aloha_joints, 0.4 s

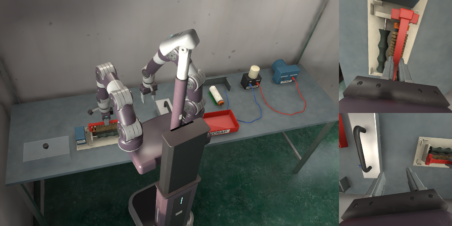R joints -25 8 24 117 0 31 25, 341 -60 1093, 0 0 -100, 0 100 0, 58. L joints 2 29 36 101 0 13 -106, 400 201 952, 1 0 -100, 97 -25 1, 15. Torso joints 835. Base. Camera -791 550 2411, 55 -38 -75, -50 -86 7
[0.034, 0.513, 0.627, 1.762, 0.000, 0.228, -1.858, 0.16, -0.433, 0.143, 0.417, 2.040, -0.006, 0.538, 0.437, 0.62, 0.835, 0.000, 0.000, 0.000]

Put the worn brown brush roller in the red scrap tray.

[0.077, 0.347, 0.560, 1.852, 0.001, 0.373, -1.902, 0.00, -0.523, 0.241, 0.416, 1.945, -0.006, 0.541, 0.785, 0.62, 0.835, 0.000, 0.000, 0.000]
